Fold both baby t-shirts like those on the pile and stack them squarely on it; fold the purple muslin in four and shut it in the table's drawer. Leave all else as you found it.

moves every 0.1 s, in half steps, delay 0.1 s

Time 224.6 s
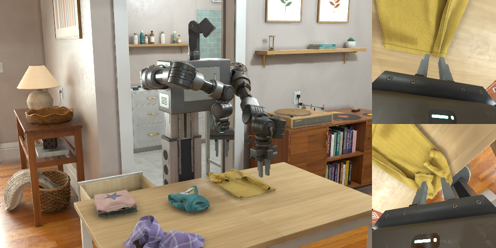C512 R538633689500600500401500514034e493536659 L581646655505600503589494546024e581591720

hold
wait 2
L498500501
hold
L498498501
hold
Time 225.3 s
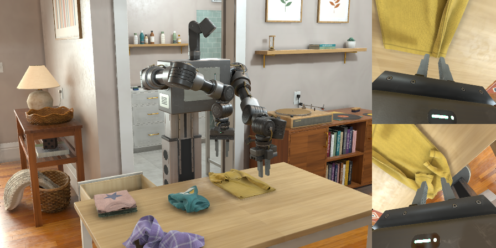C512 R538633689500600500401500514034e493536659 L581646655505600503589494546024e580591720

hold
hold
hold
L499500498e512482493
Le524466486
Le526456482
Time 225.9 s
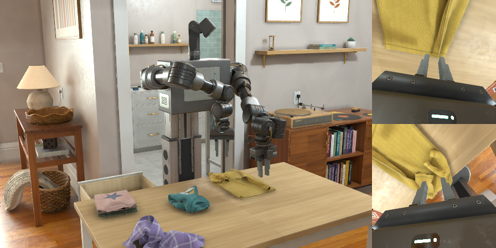C512 R538633689500600500401500514034e493536658 L580645655506600502589494546024e582588719

L501500502e525456483
Le521456485
Le514464489
hold
hold
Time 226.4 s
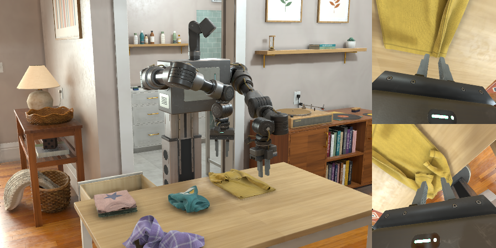C512 R538633689500600500401500514034e493536659 L581646655506600502589494546024e586580716

hold
R491498489500496500500
R478496476500488500500
R457492451500478500500
R438490432500470500497
R427486420499464498500 L500500500
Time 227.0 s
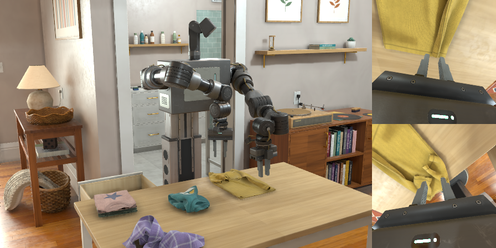C512 R534632685500600500400500506034e488535656 L581645655505600502589494546024e586580716

R424486415500462500500
R427486416500462500500e402478484
R432488422500464500500e416478492
R445490439498472501500
R464494459498482501500
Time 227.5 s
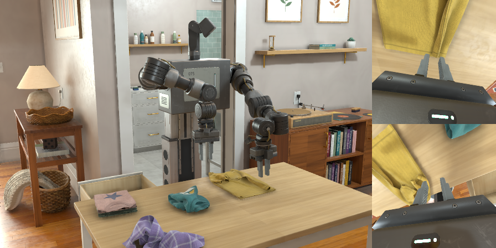C512 R516629664500600501403500475031e464531651 L581646655505600502589494546024e586580716

R483496480
R496498493500496500500
hold
hold
hold
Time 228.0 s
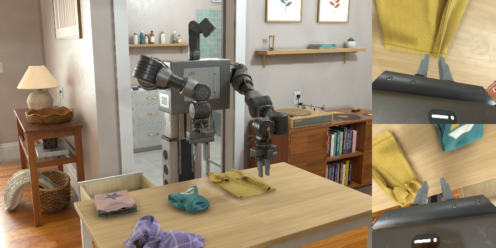C512 R512628659500600500406500467031e459530651 L581646655505600502589494546024e586580716

L499498498
L501494495497498499500
L505488485493496497500
L510478473488494496500e503492498
L509466460482492492500e507486496
L507454449476490491500e507486496
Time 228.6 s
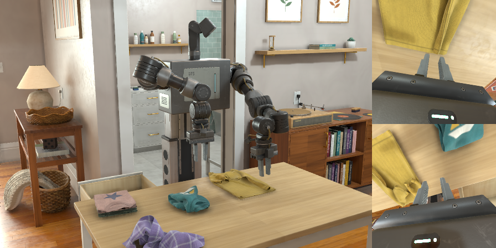C512 R512628659500600500406500467031e459530651 L582643652507600499588494548024e587579716

L503446442472488491500e507486496
L499436436467488492500e510484497
L490430432463492492500e511480496
L474426434459496494500e512482497
L457424439460500496500e514480496
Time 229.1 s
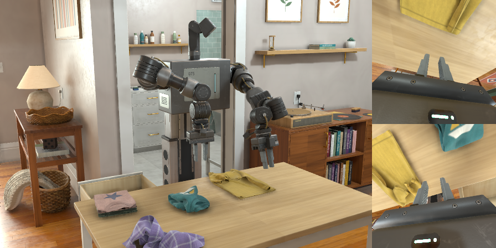C512 R512628659500600500406500467031e459530651 L582630638516596475583501556024e588575715

L442424446461504500500e517478497
L434422456463510504500e521470497
L430426469464514505500e532466499
L428440489470518508500e540458502
L423464516478522511500e541452503
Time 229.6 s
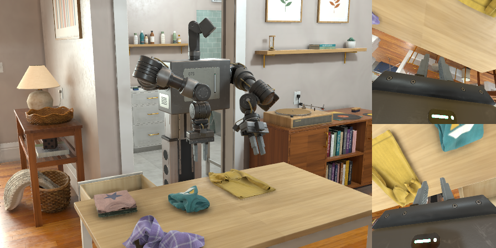C512 R512628659500600500406500467031e459530651 L568611625514582445585519549024e593568714

L420488541491524512500e546442503
L415506565501528513500e537434504
L425522589513528513500e538426505
L453528609523522512500e537414508
L494534627533514508500e541406515
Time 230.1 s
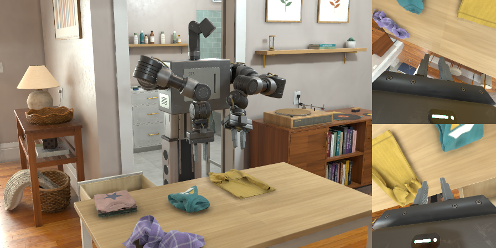C512 R512628659500600500406500467031e459530651 L548608636494578438591530529024e602554715

L527536640541506503500e541398522
L555538647546500498500e536404525
L570534649548492495500e534410529
L580528646547486493500e530418531
L579520637544484492500e523428531
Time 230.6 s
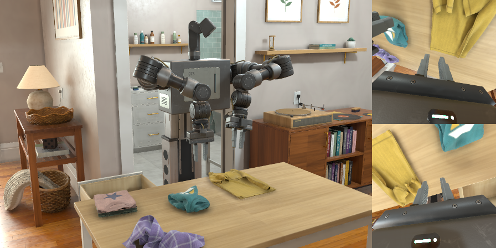C512 R512628659500600500406500467031e459530651 L555618670490594466591522535024e612531720

L575512623542484492500e519440528
L564506604534484491500e514452524
L550500580526486494500e510460520
L533498555518490494500e505474513
L516498527510494497500e501486506
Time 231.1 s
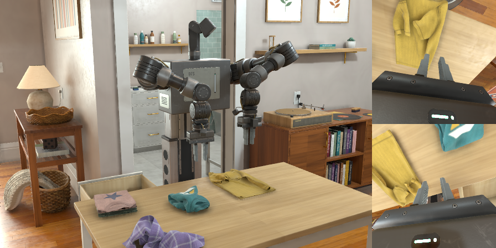C512 R512628659500600500406500467031e459530651 L571621698498600495586504551024e617517727

hold
L500500500
hold
hold
B503500500
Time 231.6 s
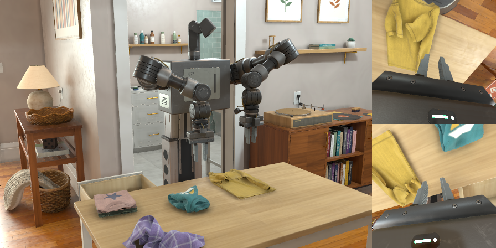C512 R512628659500600500406500467031e459530651 L574621702500600500584500553024e617516727

B512500500
B524500499
B528500499
B520500500
hold
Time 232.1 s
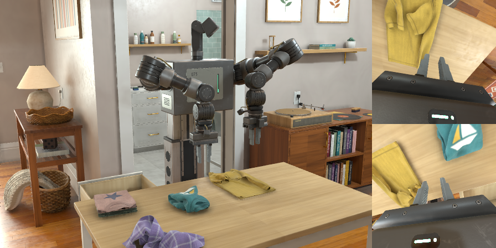C512 R516629650500600500406500467031e462530644 L578621693500600500585500553024e621516720

hold
hold
hold
hold
hold
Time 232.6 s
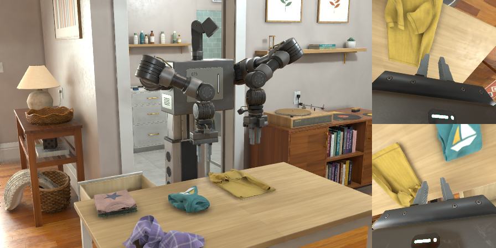C512 R515627652500600500406500467031e463530642 L577620695500600499585500553024e621515719

hold
hold
hold
hold
hold
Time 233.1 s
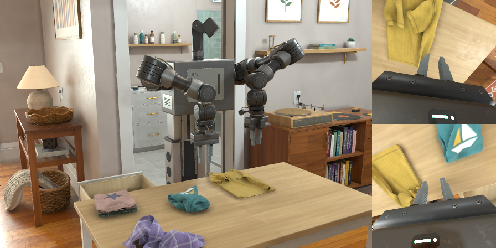C512 R516628651500600500406500467031e463530642 L578620694500600499585500553024e621516719

R510504494 L495506496
R521506492500498500500 L484510496500500500504
R539510488497494499500 L465516495500502500500
R555514483496492498500 L450524495500502500507
R569522475495490499500 L438536493
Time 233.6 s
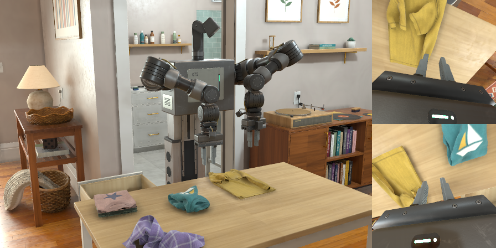C512 R521630648500600499406500465031e467531642 L573623692500600500585500553031e619517716

R575530474495490499500 L431546490500502500504
R575536474493490497500 L431548485500504500500
R568538478493490497500 L434550486500504500503
R562540479493490497500 L435552488e435544469
R557544482496492498500 L438554486500502500500
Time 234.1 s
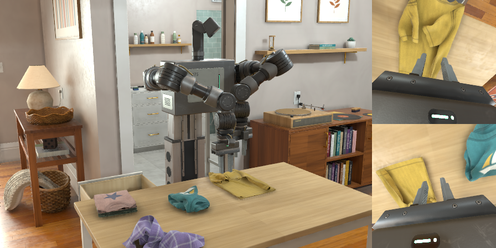C512 R540639642502600495410500456031e486538645 L556636689500600500586500551038e602529705

R554548484 L441556484
R548552487 L445560482501504497500e446564479
R541554490 L451558485e456578484
R531550493 L458552488501502497500e463576489
R520536495 L472538491e475556494
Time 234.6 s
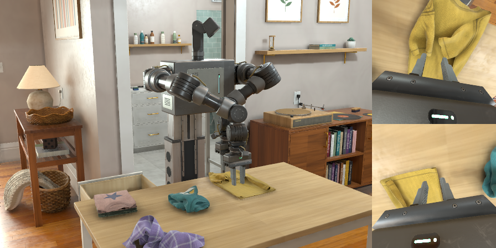C512 R551650639503600495411500454031e496547648 L544649685502600501587498549038e590542701

R512522497 L484524496e485532498
R506510499 L492512498e495520499
Le500510500
hold
R500500500
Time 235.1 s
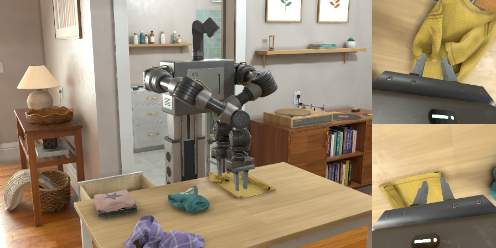C512 R553654639503600494411500454031e500552650 L541653684502600501587497549038e587550701

hold
hold
hold
L503500501
hold
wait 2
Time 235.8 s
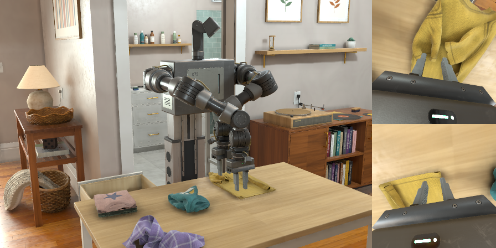C512 R553654639503600494411500454031e500552650 L541653684502600501587498549038e587550701

R500510500 L500510500
R500520500498500501500 L500522500e501524502
R500526500 L501528497e501538502
R500524500 L501528497e505538504
R500526500 L501528497e499536503
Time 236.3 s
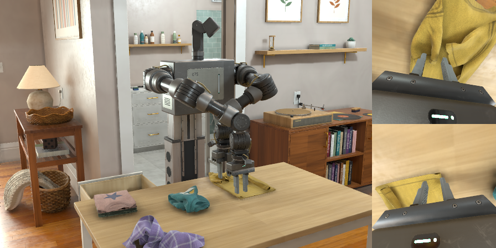C512 R553658639503600494411500454031e501554651 L541657684502600501587497549038e587554701

R500524500 L500526500e503532505
R501516502 L500516500
L500506500
hold
hold
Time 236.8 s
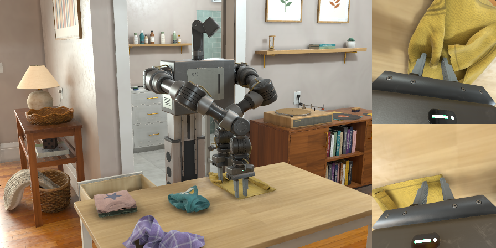C512 R553662639503600494411500454031e502557652 L541661684502600501587497549038e588561702

hold
R500500500 L500502500
R500502500 L500504500
R500504500
R500506500 L500504500
R500506500 L500504500
R500506500
